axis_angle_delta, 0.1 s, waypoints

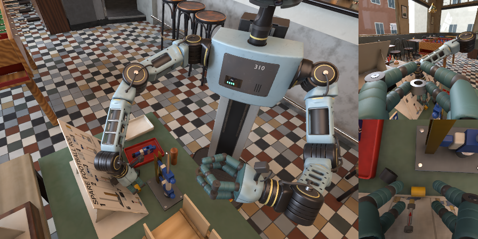R 517 -284 69, -29 15 -95, 48 88 0, 42, tips 18 -29 131, 19 29 131, -19 29 131, -19 -29 131. L 563 -16 409, 4 -100 0, -100 -4 0, 4, tips 19 11 129, 19 -9 128, -19 -18 131, -19 19 131. Base. Camera 844 24 847, -66 -26 -70, -40 92 3

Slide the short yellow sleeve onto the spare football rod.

right position: -0.5 0.3 -1.7; rotation: -0.45 -0.77 0.45 0.7; gripper: 4.2; thumb: 0.0 0.1 -0.1; index: 0.0 0.0 0.0; middle: 0.0 -0.1 -0.1; ring: 0.0 0.0 0.0
left position: 0.0 0.0 0.1; gripper: 0.3; thumb: 0.0 0.0 0.0; index: 0.0 0.1 -0.1; middle: 0.0 0.9 -0.3; ring: 0.0 -0.9 -0.3
base: 0.0 0.0 0.0
